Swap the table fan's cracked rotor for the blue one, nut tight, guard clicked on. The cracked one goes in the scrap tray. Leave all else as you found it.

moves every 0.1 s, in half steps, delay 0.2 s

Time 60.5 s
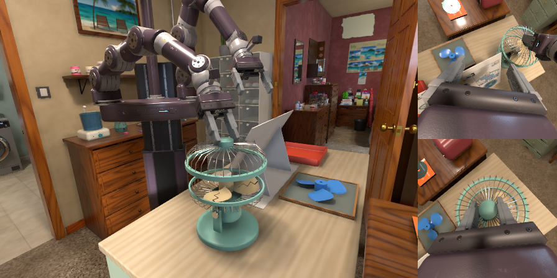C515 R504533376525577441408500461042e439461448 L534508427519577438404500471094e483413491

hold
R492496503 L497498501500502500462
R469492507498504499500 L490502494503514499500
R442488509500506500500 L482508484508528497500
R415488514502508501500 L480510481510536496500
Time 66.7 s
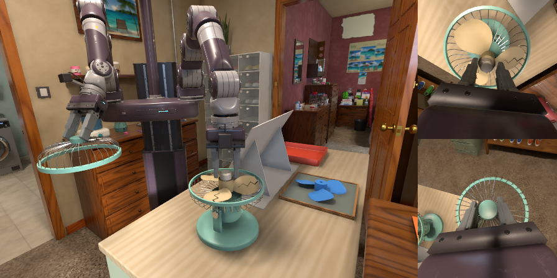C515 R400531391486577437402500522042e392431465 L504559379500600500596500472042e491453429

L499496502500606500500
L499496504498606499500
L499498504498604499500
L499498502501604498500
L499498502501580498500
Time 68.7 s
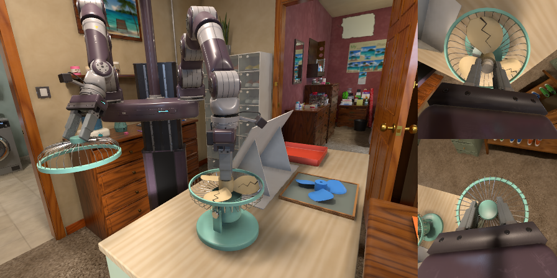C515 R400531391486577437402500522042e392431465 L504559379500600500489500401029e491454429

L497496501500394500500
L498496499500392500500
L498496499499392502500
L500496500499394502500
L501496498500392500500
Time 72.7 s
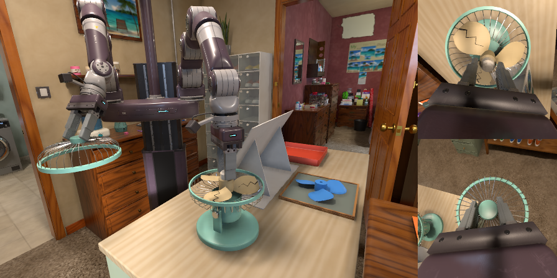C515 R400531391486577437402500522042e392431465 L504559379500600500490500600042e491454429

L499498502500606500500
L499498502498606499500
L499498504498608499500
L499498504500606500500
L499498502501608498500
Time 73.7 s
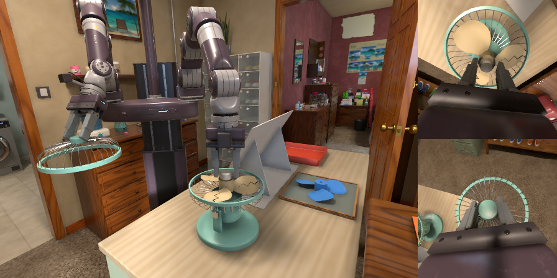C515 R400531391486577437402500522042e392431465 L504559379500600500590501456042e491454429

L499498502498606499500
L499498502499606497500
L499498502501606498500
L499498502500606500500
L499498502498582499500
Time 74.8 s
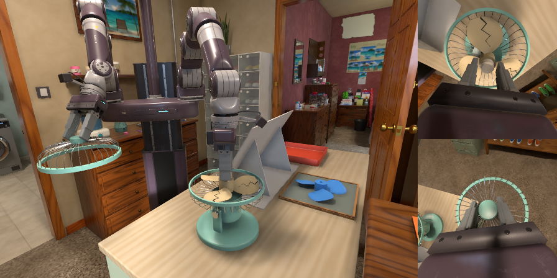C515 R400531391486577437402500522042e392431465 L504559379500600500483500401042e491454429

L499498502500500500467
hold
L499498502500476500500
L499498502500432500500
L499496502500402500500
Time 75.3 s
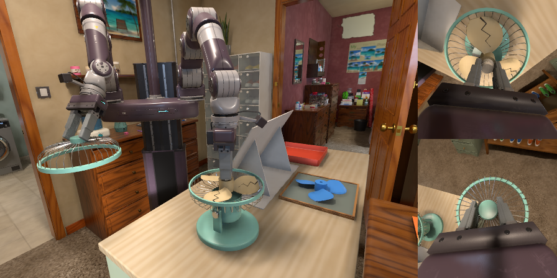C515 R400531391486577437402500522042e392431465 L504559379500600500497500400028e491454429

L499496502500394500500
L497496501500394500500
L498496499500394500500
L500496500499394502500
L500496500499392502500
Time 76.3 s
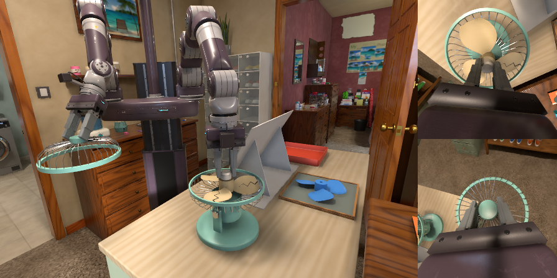C515 R400531391486577437402500522042e392431465 L504559379500600500595499531028e491453429

L503494499497394501500
L503494499497392501500
L504494500498394499500
L504494500498394499500
L504494500498394499500
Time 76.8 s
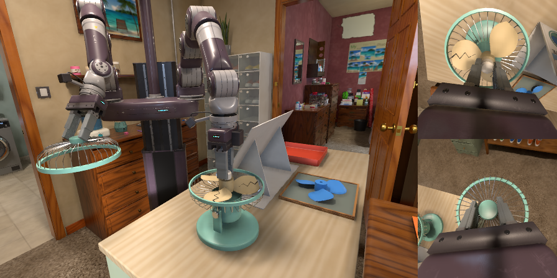C515 R400531391486577437402500522042e392431465 L503559379500600501525499597028e491454429

L504494501498392499500
L504494501498392499500
L504494501498394499500
L503494503498394499500
L503494503500394500500
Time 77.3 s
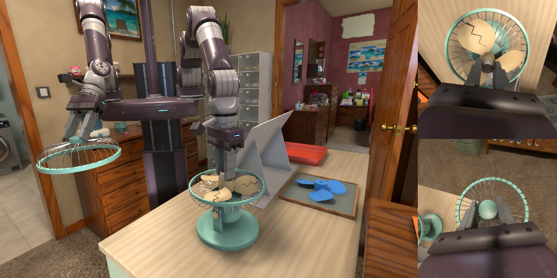C515 R400531390486577437402500522042e392431465 L503559378500600500431499573028e491454429

L503494503500392500500
L503494503500416500500
L502494505500462500500
L502494505500490500500
hold
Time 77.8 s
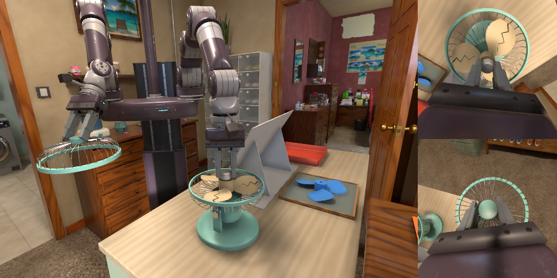C515 R400531391486577437402500522042e392431465 L504559378500600500400500504028e491453429

hold
L502494505500502500514
hold
hold
R499498502 L497498501
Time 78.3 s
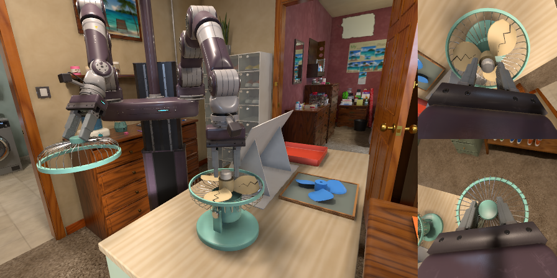C515 R400531391486577437402500522042e392431465 L504558379500600500400500503042e491453429

L498498499500524500500
L497498501500568500500
L499498504501598498500
L499498504501604498500
L499498502500606500500
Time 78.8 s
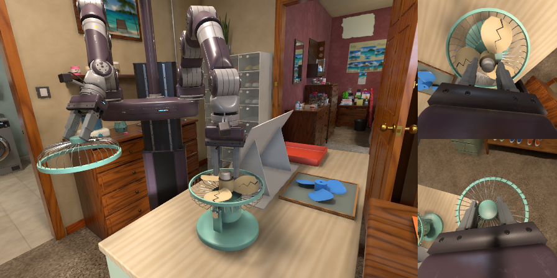C515 R400531391486577437402500522042e392431465 L504558379500600500411500545042e491453429

L499498502500606500500
L499498502500606500500
L499498502500606500500
L499498502500608500500
L499498502500606500500
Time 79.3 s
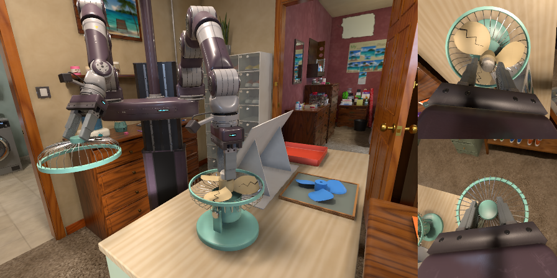C515 R400531391486577437402500522042e392431465 L504558378500600500490500600042e491453429

L499498504500606500500
L499498504500606500500
L499498502498606499500
L499498502498606499500
L499498504500606500500
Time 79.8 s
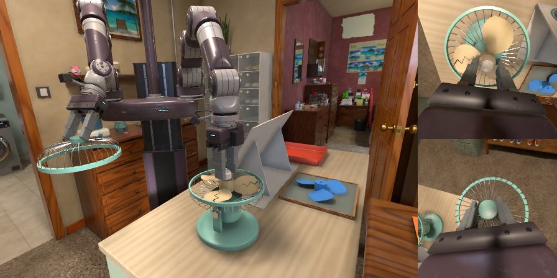C515 R400531391486577437402500522042e392431465 L504559378500600500579500561042e491453429

L499498504501606498500
L499498502501606498500
L497498501500606500500
L499498502500606500500
L499498502499608497500
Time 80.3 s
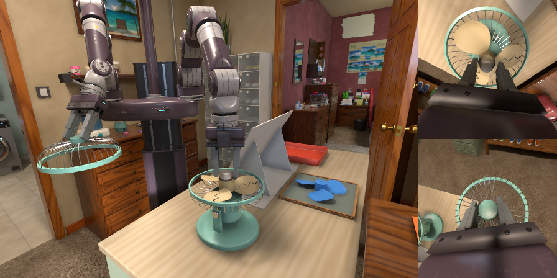C515 R400531391486577437402500522042e392431465 L504559379500600500594500466042e491454429

L499498502499608497500
L499498504500606500500
L499498502500608500500
L499498502500608500500
L499498502500582500500
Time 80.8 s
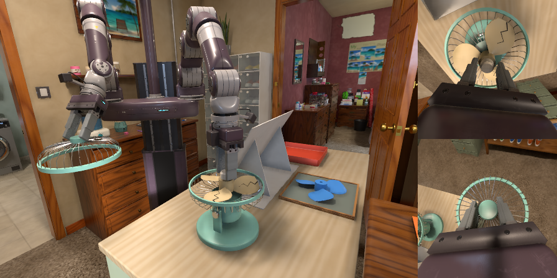C515 R400531391486577437402500522042e392431465 L504559379500600500521500402042e491454429

L499498502498538499500
L499498502498510499500
hold
hold
L499498502500500500460
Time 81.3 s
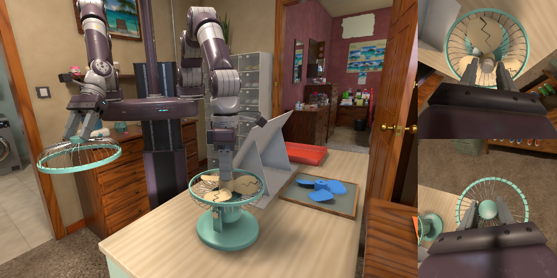C515 R400531391486577437402500522042e392431465 L504559379500600500483500401042e491454429

L499498502500500500460
L499498504500500500460
L497498501500500500490
L497498501500476500490
L497498501500432500490
L497498501500402500500
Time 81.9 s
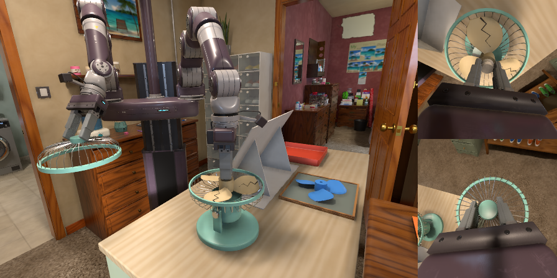C515 R400531391486577437402500522042e392431465 L504559379500600500485500401028e491454429

L497496501500394500500
L497496501500394500500
L498496499500392500500
L498496499499392502500
L498496499499392502500
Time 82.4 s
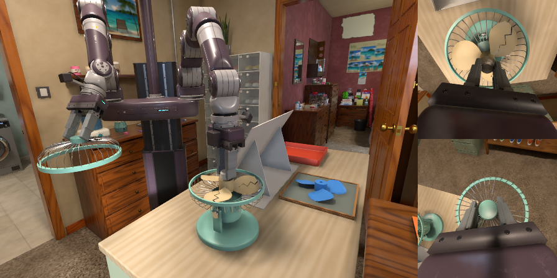C515 R400531391486577437402500522042e392431465 L504559379500600500569500428028e491454429

L501496498499392502500
L501496498499392502500
L501496498499394502500
L501496498499394502500
L503496499497392501500
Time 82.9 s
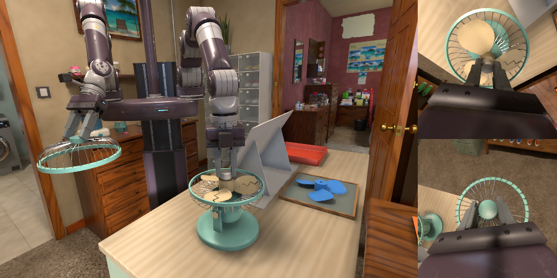C515 R400531391486577437402500522042e392431465 L504559379500600500598499520028e491454429

L503496499497392501500
L503496499497392501500
L504494500497392501500
L504494500497392501500
L504494500498392499500
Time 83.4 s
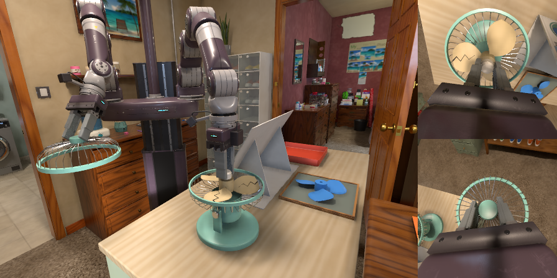C515 R400531391486577437402500522042e392431465 L503559379500600501535499594028e491454429

L504494501498392499500
L503494503498392499500
L502494505498392499500
L502494505500394500500
L502494505500392500500
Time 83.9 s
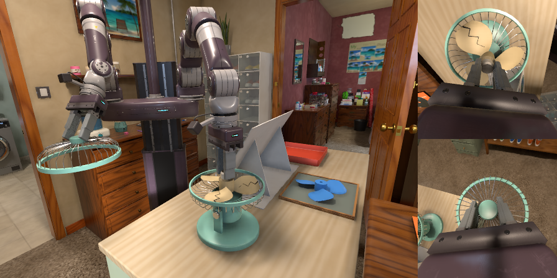C515 R400531390486577437402500522042e392431465 L504559378500600501439500579028e491454429

L502494507500392500500
L502494507500418500500
L502494507500460500500
hold
hold
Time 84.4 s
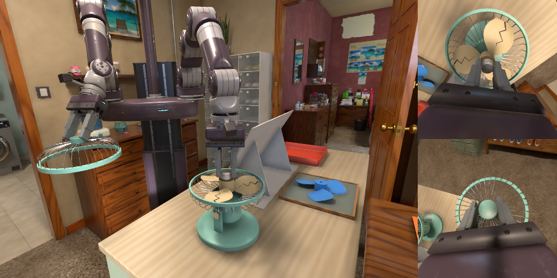C515 R400531390486577437402500522042e392431465 L504559378500600500400500505028e491454430

L500494506501500498514
hold
L500494506
hold
L499500502502508501500
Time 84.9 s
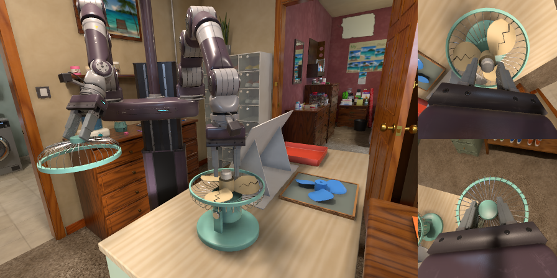C515 R400531391486577437402500522042e392431465 L504558379500600500400500503042e491453430

L497500501500544500500
L499498502500584500500
L499498502500604500500
L499498502500608500500
L499498504500608500500
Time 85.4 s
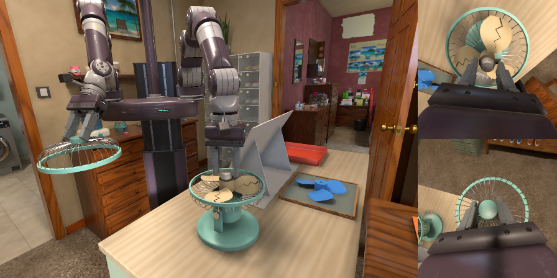C515 R400531391486577437402500522042e392431465 L504558378500600500410500544042e491454430

L499498502500606500500
L499498502498606499500
L499498502498606499500
L499498504500606500500
L499498504500606500500
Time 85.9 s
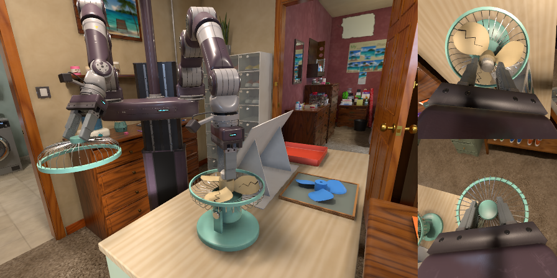C515 R400531391486577437402500522042e392431465 L504558379500600500490500600042e491454430

L499498502500608500500
L499498502501608498500
L499498502499608497500
L497498501500606500500
L499498502500606500500
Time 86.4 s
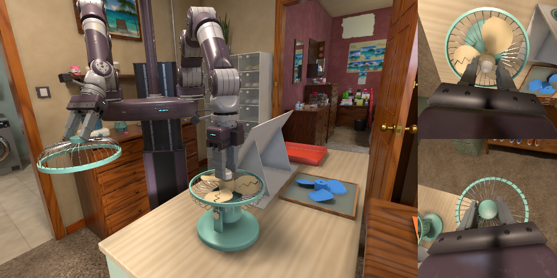C515 R400531391486577437402500522042e392431465 L504558379500600500585500553042e491454430

L499498502500606500500
L499498502499606497500
L499498502499606497500
L499498504500608500500
L499498504500606500500
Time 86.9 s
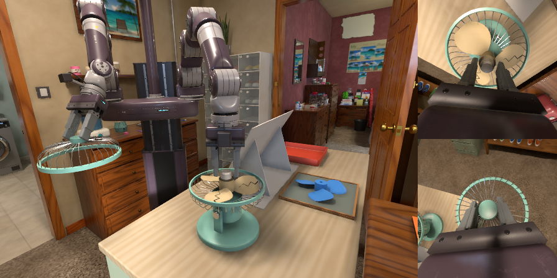C515 R400531391486577437402500522042e392431465 L504559378500600500590500456042e491454430

L499498502500608500500
L499498502501606498500
L499498502498604499500
L497498501498598499500
L499498502500562500500
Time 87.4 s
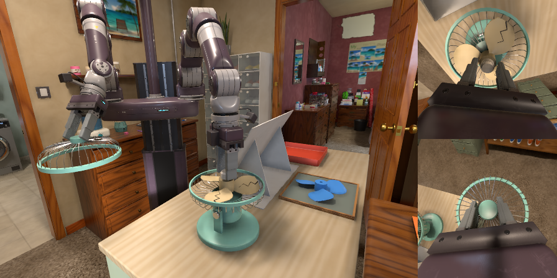C515 R400531391486577437402500522042e392431465 L504559379500600500521500402042e491454430

L499498504500522500500
hold
hold
L499498502500500500460
L499498502500500500460
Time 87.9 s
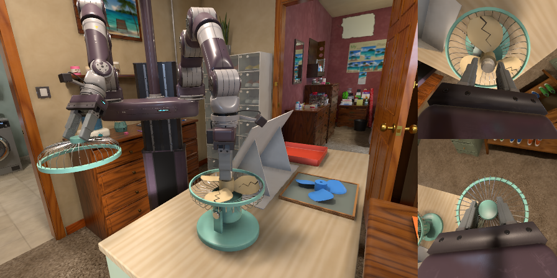C515 R400531391486577437402500522042e392431465 L504559379499600500483500401042e491454430

L499498502500500500463
hold
L499498504500492500500
L499498504500454500500
L499498504500414500500
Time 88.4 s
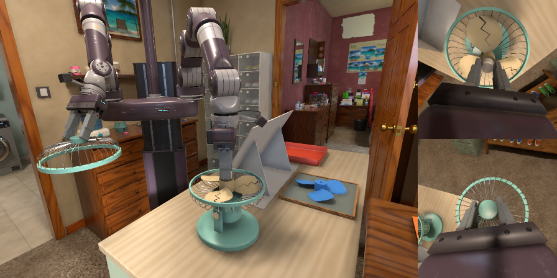C515 R400531391486577437402500522042e392431465 L504559378499600500484500401029e491454430

L499498504500398500500
L499496504500394500500
L499496504500394500500
L499496504500394500500
L499496504500392500500
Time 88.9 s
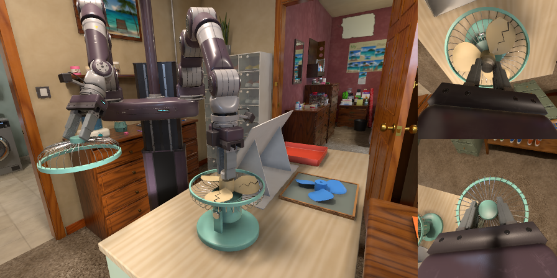C515 R400531391486577437402500522042e392431465 L504559378500600500562500421029e491454430

L499496504499392502500
L499496504499394502500
L500496504499394502500
L500496504499394502500
L499496504499394502500
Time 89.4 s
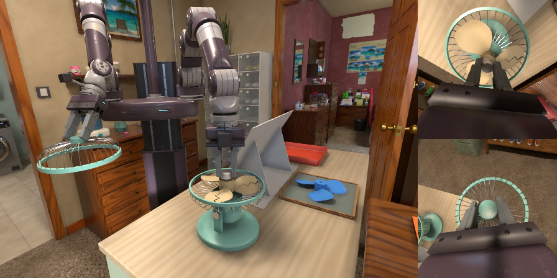C515 R400531391486577437402500522042e392431465 L504559378500600500599500510029e491454430

L499496504499392502500
L499496504499392502500
L499494504499394502500
L500494504499394502500
L500494504499394502500
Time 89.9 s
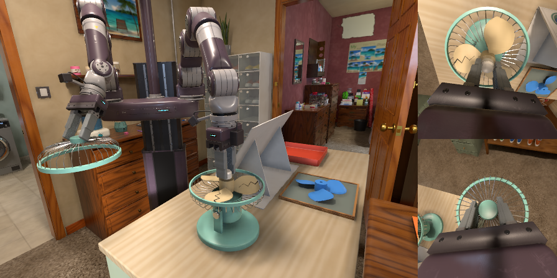C515 R400531391486577437402500522042e392431465 L504558378501600500544499590029e490454430

L500494504497394501500
L500494504497392501500
L500494504497392501500
L500494504500394500500
L500494504500394500500
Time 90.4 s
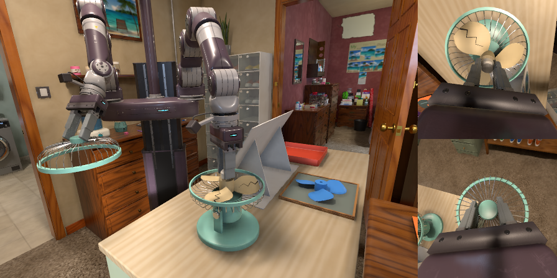C515 R400531391486577437402500522042e392431465 L504558378500600500447500585029e491454430

L500494504500394500500
L499494504500400500500
L499496504500438500500
hold
hold
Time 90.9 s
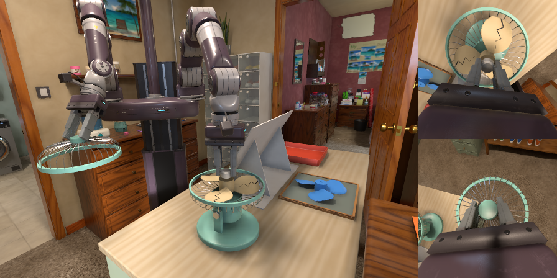C515 R400531391486577437402500522042e392431465 L504558379500600500400500505029e491454430

hold
L499486502
L497472503
L484448498500510500500
L463434490500522500500
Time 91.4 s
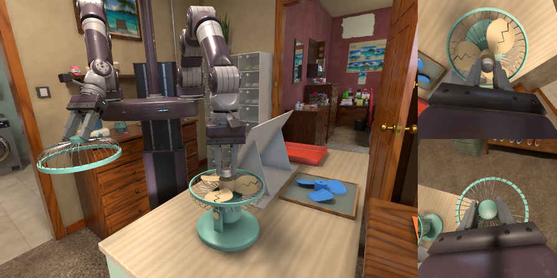C515 R400531391486577437402500522042e392431465 L504555379500600500400500504029e491452431

L438442482500530500500
L418462474500536500500
L411492469500538500500
L411518469500538500500
L416540473499540502500
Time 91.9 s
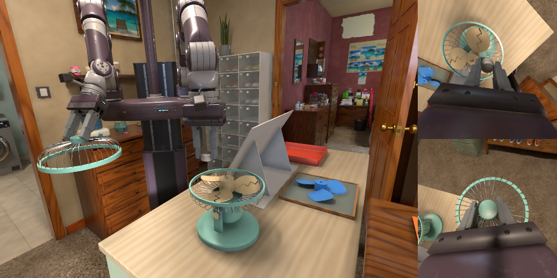C515 R400531391486577437402500522042e392431465 L487544372501600500405500531029e481448431

L419560481499540502500
L428576491497538501500
L435584500497538501500
L446592511497538501500
L453600520497540501500
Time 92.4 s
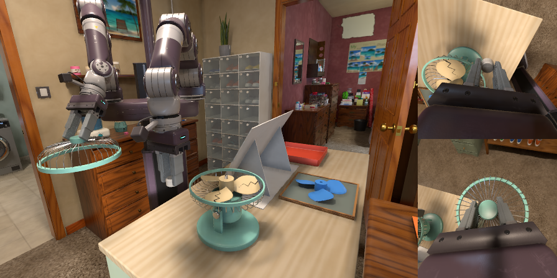C515 R400531391486577437402500522042e392431465 L467561368500600501422500563029e470462424

L462600526497538501500
L472598528498536499500
L482588523498532499500
L489580517499528502500
L494564509499516502500
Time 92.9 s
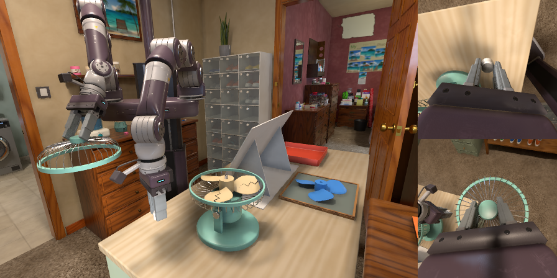C515 R400531391486577437402500522042e392431465 L457588374501600501449500586029e463479421

L500548504
L501524503
hold
hold
hold
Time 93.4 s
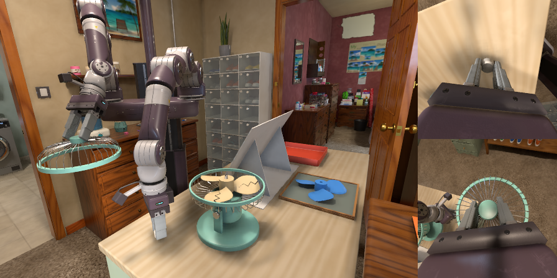C515 R400531391486577437402500522042e392431465 L457598375500600500455500589029e463488421

hold
L502498501
L504498501
hold
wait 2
L499498502500502500527
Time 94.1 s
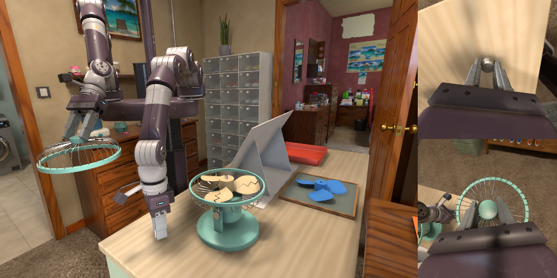C515 R400531391486577437402500522042e392431465 L457598375500600500455500589029e463488421

hold
hold
hold
L501484503
L501458503499498502500
L499432502499494508500
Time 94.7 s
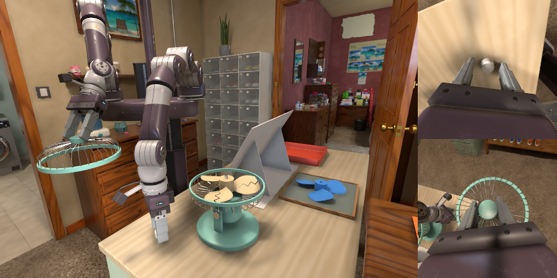C515 R400531391486577437402500522042e392431465 L457598375500600500455500590056e463487421

L499412504499488519500
L506400502496484526500
L516396502493480528500
L530398501492476527500
L540404501489474523500
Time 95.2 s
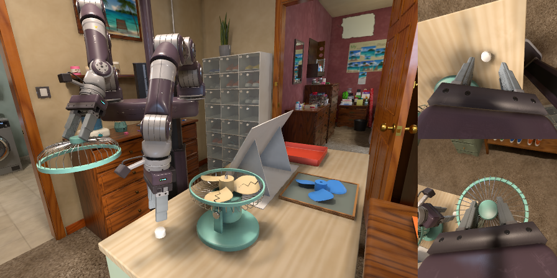C515 R400531391486577437402500522042e392431465 L458577374486599496447496585056e470465425

L551414503487472521500
L561424503487470516500
L572438503487470512500
Re500500500 L578452503486468509500e546460531
L585462502486466507500
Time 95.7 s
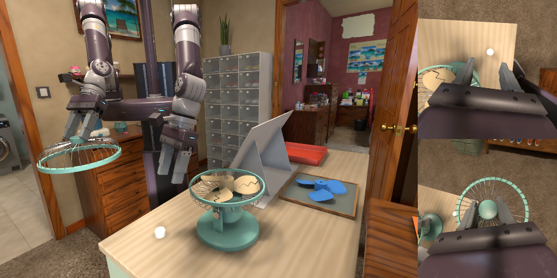C515 R400531391486577437402500522042e392431465 L471554374471593478428494569056e483447436

L589470503488466504500
L587480504489468500500
L579490506490472498500
L565502504493476497500
L546512503494482498500
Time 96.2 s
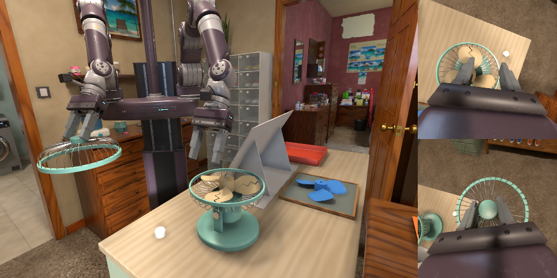C515 R400531391486577437402500522042e392431465 L494546375477588459411497545056e493442443

L526514504496488499500
L512506503
hold
hold
hold
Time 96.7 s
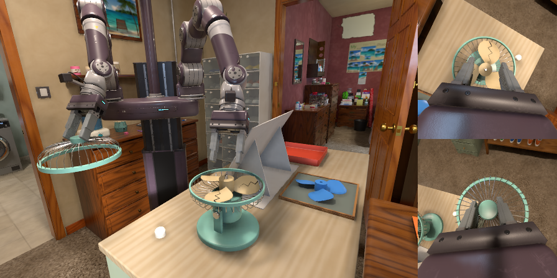C515 R400531391486577437402500522042e392431465 L503548375483587453406500533056e496444444

hold
hold
L495498502
hold
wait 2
L499518502
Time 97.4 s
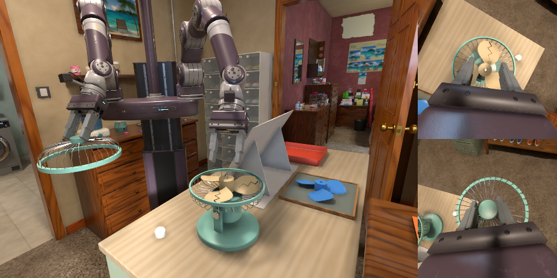C515 R400531391486577437402500522042e392431465 L503548375483587453406500534056e496444444

L499538502
L497546501
L497544501
L499534502
L499524504
L499510504
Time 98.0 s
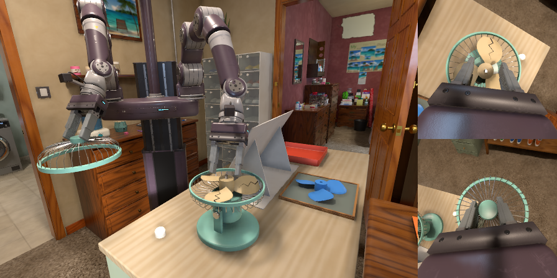C515 R400531391486577437402500522042e392431465 L503560375483587453406499534056e497453441

hold
L499498502
hold
L499498502500500500460
L499498502500500500460
